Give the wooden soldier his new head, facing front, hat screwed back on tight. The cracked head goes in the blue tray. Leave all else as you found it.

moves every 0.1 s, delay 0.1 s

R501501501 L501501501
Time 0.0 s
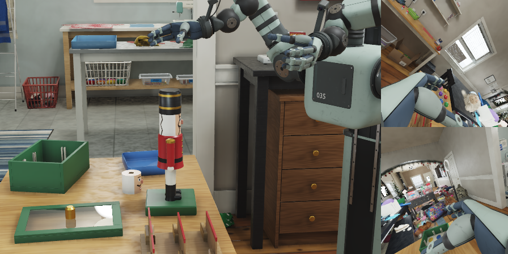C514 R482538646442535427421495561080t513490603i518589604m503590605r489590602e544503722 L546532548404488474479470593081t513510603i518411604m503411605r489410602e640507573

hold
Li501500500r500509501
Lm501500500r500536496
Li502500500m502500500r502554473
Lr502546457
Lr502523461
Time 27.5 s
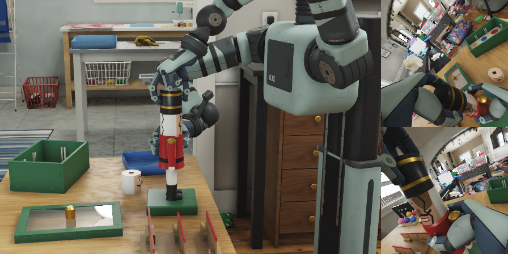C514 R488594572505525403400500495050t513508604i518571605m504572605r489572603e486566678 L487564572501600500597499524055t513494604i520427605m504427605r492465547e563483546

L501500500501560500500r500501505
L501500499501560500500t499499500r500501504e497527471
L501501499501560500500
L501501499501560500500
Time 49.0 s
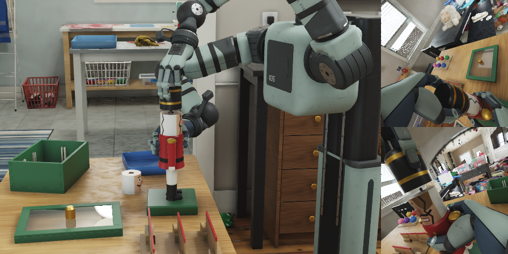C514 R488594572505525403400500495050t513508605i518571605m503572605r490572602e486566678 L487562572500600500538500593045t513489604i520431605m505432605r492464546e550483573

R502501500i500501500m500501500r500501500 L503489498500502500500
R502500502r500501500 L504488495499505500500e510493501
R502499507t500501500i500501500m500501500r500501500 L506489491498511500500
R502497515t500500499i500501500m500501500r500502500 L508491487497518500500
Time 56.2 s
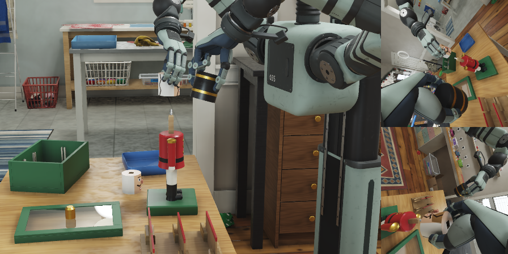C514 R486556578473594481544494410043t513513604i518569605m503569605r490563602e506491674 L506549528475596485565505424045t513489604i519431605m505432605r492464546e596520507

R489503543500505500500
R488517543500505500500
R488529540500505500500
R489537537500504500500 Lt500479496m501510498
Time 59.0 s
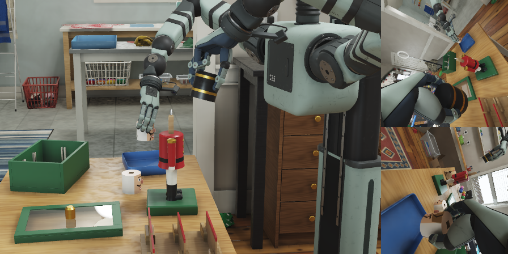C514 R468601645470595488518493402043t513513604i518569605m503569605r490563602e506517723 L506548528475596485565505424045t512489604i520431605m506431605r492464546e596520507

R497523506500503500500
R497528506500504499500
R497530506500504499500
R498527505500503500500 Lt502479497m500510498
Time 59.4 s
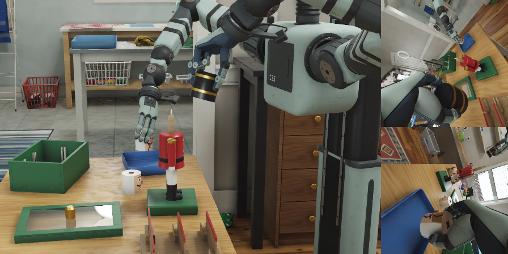C514 R466611647471595489514493401043t513513604i518569605m503569605r490563602e503521723 L506548528475596485565505424045t512489604i520431605m506431605r492464546e596520507

R499523504500502500500
R500517502
R501512501
R501508500
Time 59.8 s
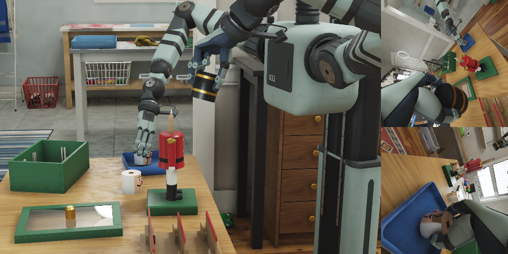C514 R465621649471595490511493401043t513513604i518569605m503569605r490563602e500527721 L506548528475596485565505424046t513489605i520431605m506432605r492464546e596520507

hold
R501502500
hold
hold
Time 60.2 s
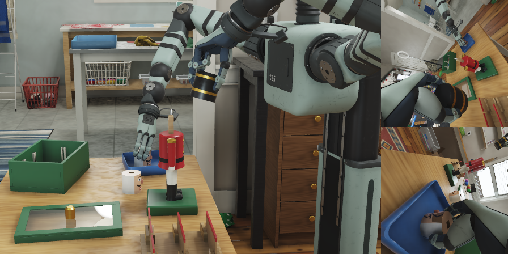C514 R465623649471595490511493401043t513513604i518569605m503569605r490563602e499528720 L506548528475596485565505424046t513489605i520431605m506432605r492464546e596520507

hold
Rt501517497i499489499m501494500
R501501500500501500500t500506499i500496500m500498500
Rt500499500i500501500m500501500
Rr500501500
Rt500499500i500501500r500502500
R502499499i500501500m500501500
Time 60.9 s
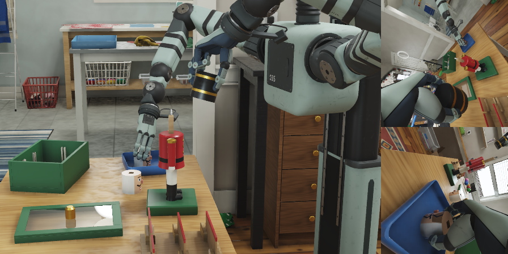C514 R465623650471595490510493401047t513511604i518571605m503570605r490564602e499528720 L506548528475596485565505424046t513489605i520431605m506432605r492464546e596520507

R502496499t500497500i500503500m500503500r500504500
R503489500t500492500i500506500m500507500r500509500e505495505
R505481501t500490500i500507500m500507500r500512500e509489507
R505471501t500493500i500504500e513484509
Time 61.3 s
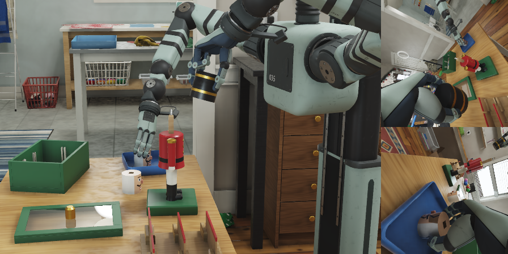C514 R466620650471595490510493401055t513507605i518575605m503575605r489570602e500527722 L506548528475596485565505424046t513489605i520431605m506432605r492464546e596520507

R506465499t500498500i500499500m501500500r500504500e515482509
R505466492501499499500t500497500i500502500m500502500r500503500e509481501
R503472484502499497500t500498500i500501500m500501500
R499481471502500495500
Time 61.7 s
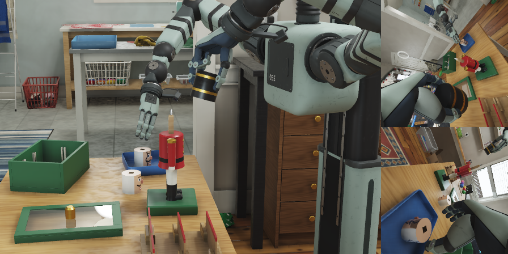C514 R467606648472595491510493401064t512501605i518578605m503578605r489577602e506520725 L507548528475596485565505424046t513489605i520431605m506432605r492464546e596520507

R496490459503500493500r500501500
R494497450503500492500
R494500445503500491500
R494501444503499491500
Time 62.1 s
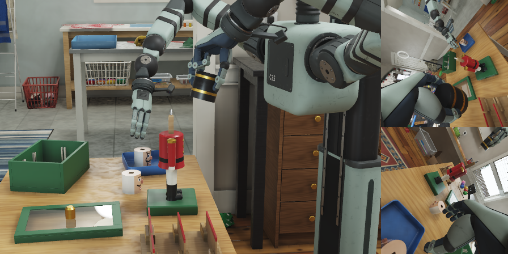C514 R465602630482598495510497401066t512500604i518579605m503578605r489579602e498513709 L506549528475596485565505424046t513489605i520431605m506432605r492464546e596520507

R494501445502499491500
R495501450502500492500
R496501458502500493500
R497500470501500496500
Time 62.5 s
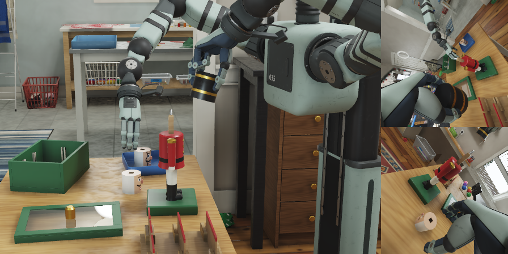C514 R462602607496600499510499401066t512500604i518579605m503578605r489579602e490515686 L506548528475596485565505424046t513489605i520431605m506432605r492464546e596520507

R499500482501500498500
R500501492500500499500
hold
hold
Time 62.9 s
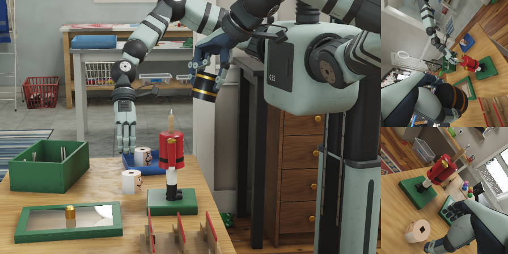C514 R461603600500600500510500401066t512500604i518579605m503578605r489579602e488517677 L506548528475596485565505424046t513489605i520431605m506432605r492464546e596520507

hold
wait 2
R501500501
R501501502
hold
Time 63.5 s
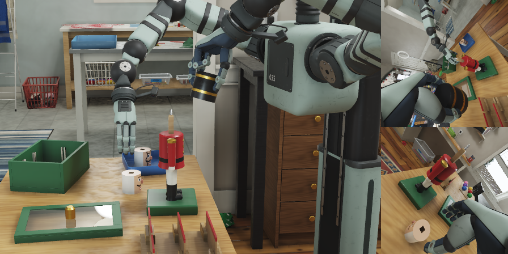C514 R461602600500600500510500401066t512500604i518579605m503578605r489579602e488517677 L506548528475596485565505424046t513489605i520431605m506432605r492464546e596520507

hold
hold
R501504500
R502508500t500502500i500498500m500498500r500498500
R502515499t500504500m500499500
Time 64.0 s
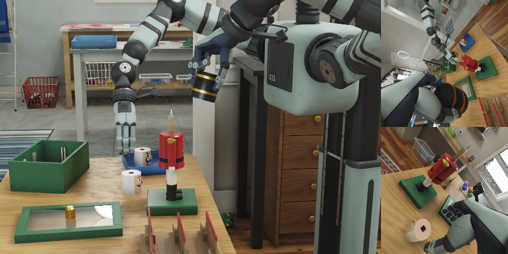C514 R461604600500600500510500401066t512500604i518579605m503578605r489579602e488518677 L506548528475596485565505424046t513489605i520431605m506432605r492464546e596520507

R502521499t500510501i500495501m500497500r500497500e495516495
R502525500501499500500t500502500i500498500e494519495
R501526500t500504500i500497500e495518493
R501525500t501510500i500494500m500497500r500499500
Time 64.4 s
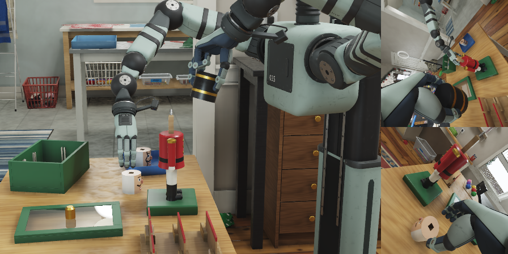C514 R461612600500600500511500401056t512506605i518575606m503576605r489576602e486523675 L506548528475596485565505424046t513489605i520431605m506432605r492464546e596520507

R502523500t500498500i500500499m500499500
R502520500i500501500 L502500500
R501516501500500500500t500499500i500501500m500498500r500498500
R501511501t500506499m500495500r500495500
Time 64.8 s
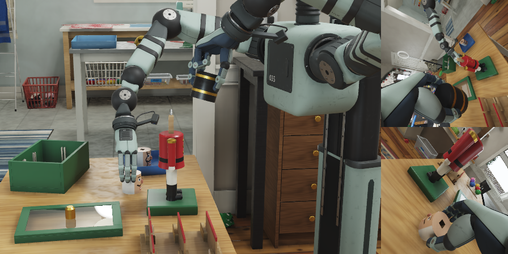C514 R461622600500600501511501401055t512506605i518574605m503574605r489575602e485530673 L506548528475596485565505424046t513489605i520431605m506432605r492464546e596520507

R501508500t500509500i500501500m500491500r500492500
R501504500t500509500i500501500m500490500r500490500
Rt500499500r500489500
Rt500507499i500495500m500499499r500499500
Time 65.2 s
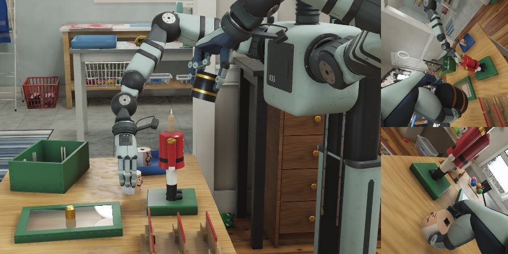C514 R461625600500600500511500401046t513512605i518574606m503568606r489566602e484532672 L506548528475596485565505424046t513489605i520431605m506432605r492464546e596520507

Rt501516497i500490500m501497499r500502500
Rt502525494i500487499m501496498
Rt501522495m501493498
Rt501522495i499486498m500490498r500498500
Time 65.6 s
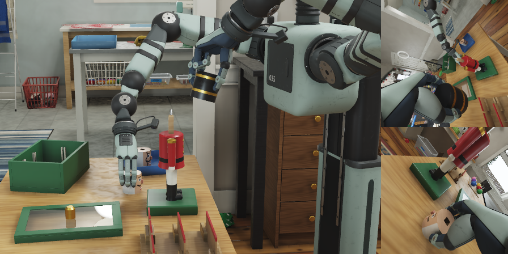C514 R461625600500600500511500401043t513515604i518571606m504570605r489566602e484532672 L506548528475596485565505424046t513489605i520431605m506432605r492464546e596520507

hold
hold
hold
R501496500
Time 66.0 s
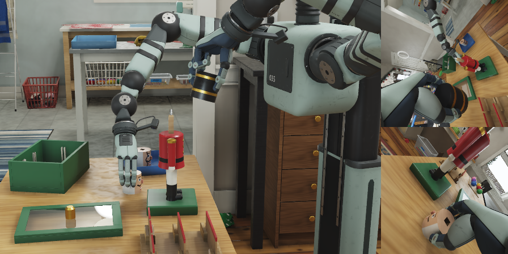C514 R461625600500600500511500401042t513515604i517571605m503569605r489564602e484532672 L506548528475596485565505424046t513489605i520431605m506432605r492464546e596520507

R501490500
R501481500
R502474500
R504468498
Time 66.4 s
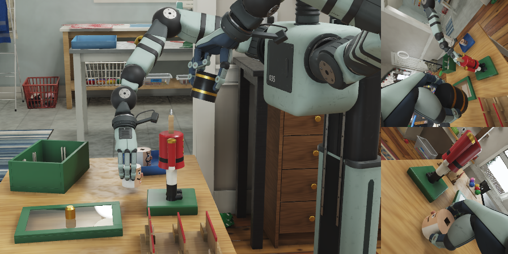C514 R461620600500600500511500401042t513515604i517571605m503569605r489564602e485529673 L506548528475596485565505424046t513489605i520431605m506432605r492464546e596520507

R507463496500499500500
R511460491500498500500
R516457485499498500500
R520453482499497499500e510477497
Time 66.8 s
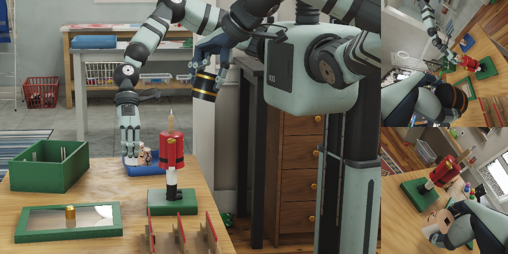C514 R463605598500600500512500401042t513515604i517571605m503569605r489564602e488518675 L506548528475596485565505424046t513489605i520431605m506432605r492464546e596520507

R521450481500496499500e512477495
R521448481500496500500e514475493
R521446481500497500500e515476493
R520445482500497500500 Lt501479496i500510499m499510498
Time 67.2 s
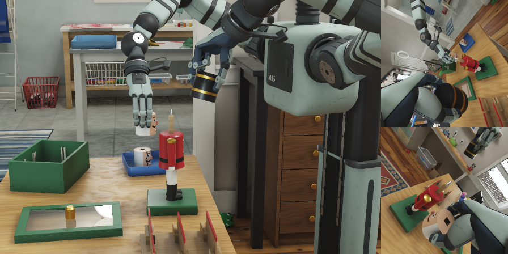C514 R472580588500600499518499402042t513515604i517571605m503569605r489564602e493507673 L506548528475596485565505424046t513489605i520431605m506432605r492464546e596520507

R520449483499497500500
R521460481499496500500
R523475479500496499500
R521490480500497499500
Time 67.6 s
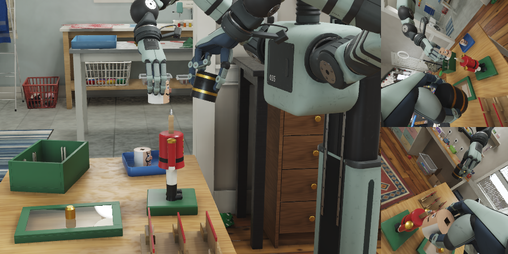C514 R480562581500600499522499403042t513515604i517571605m503569605r489564602e500498670 L507548528475596485565505424045t513489605i521431605m505432605r492464546e596520507

R517502484499497500500
R511505490
R506504496
hold
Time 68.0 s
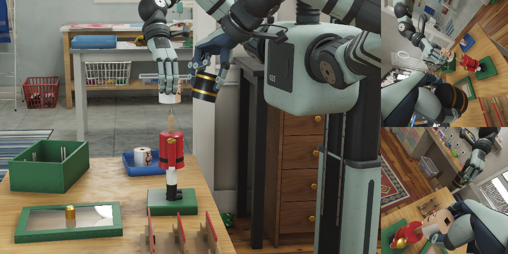C514 R486560573501600498526498403042t513515604i517571605m503569605r489564602e502498665 L506549528475596485565505424045t513489605i521431605m505432605r492464546e596520507

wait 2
R501501501
R501502501
R501504501501499500500
R501505501501499501500
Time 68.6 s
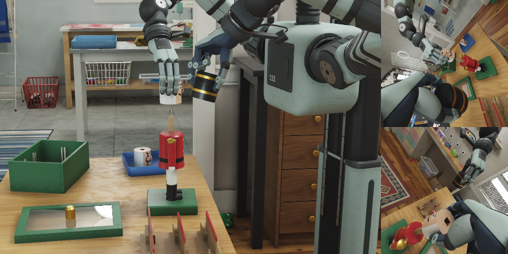C514 R487560573501600498526498403042t513515604i517571605m503569605r489564602e502498664 L507548528475596485565505424045t513489605i521431605m505432605r492464546e596520507

R501506501501499501500
R501508501
R501510500
R502511500
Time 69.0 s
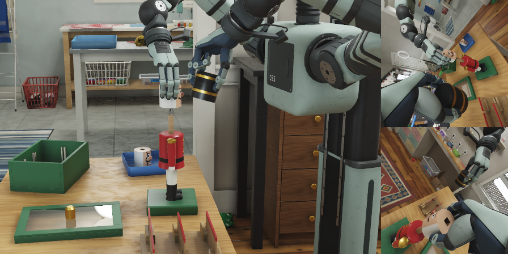C514 R487563573500600500528500404042t513515604i517571605m503569605r489564602e501498663 L507548528475596485565505424045t513489605i521431605m505432605r492464546e596520507

R502512501
R501512501
R501511501
R501509501
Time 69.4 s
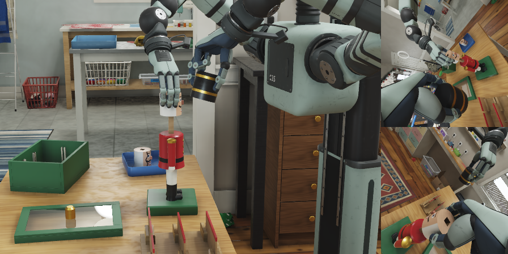C514 R487567573500600500528500404042t513515604i517571605m503569605r489564602e500500663 L506548528475596485565505424045t513489605i521431605m505432605r492464546e596520507

R501507501
R501505501 Li498511499
hold
hold
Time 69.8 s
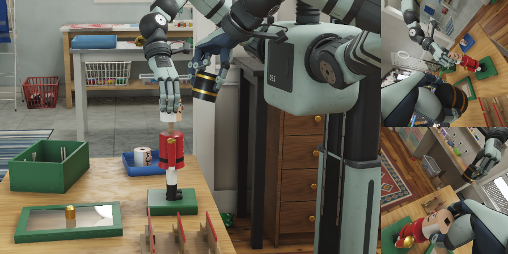C514 R487571573500600500528499404042t513515604i517571605m503569605r489564602e499501662 L507548528475596485565505424045t513489605i520431605m505432605r492464546e596520507

hold
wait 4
R501503502
R501505502
R500508501
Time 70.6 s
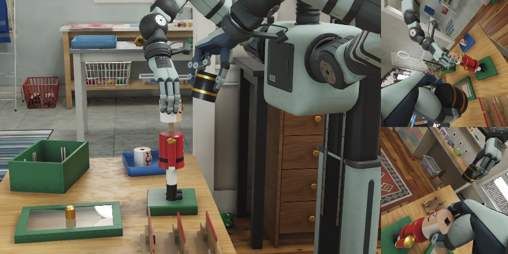C514 R487571573500600500528499404042t513515604i517571605m503569605r489564602e499501662 L507548528475596485565505424045t513489605i520431606m505432605r492464546e596520507

R500511501
R501513502
R501513502
R500512501
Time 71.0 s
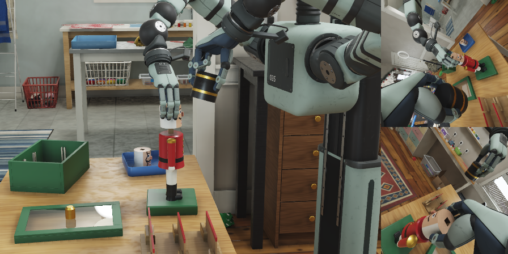C514 R487574573500600500528499404042t513515604i517571605m503569605r489564602e498503662 L507548528475596485565505424045t513489605i520431606m505432605r492464546e596520507

R500509501
R500506501
hold
R500502502
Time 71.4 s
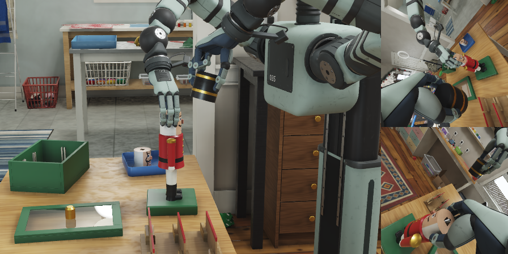C514 R487579573500600500528499404042t513515604i517571605m503569605r489564602e497504661 L507548528475596485565505424045t513489605i520431606m505432605r492464546e596520507

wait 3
Rt500516497i500490500m500493499
Rt500506499i500497500m500497500
Rt500499500i500501500m500501500
Rr500501500
R501502501t500499500r500502500
R501500501t500499500i499500500m500501500
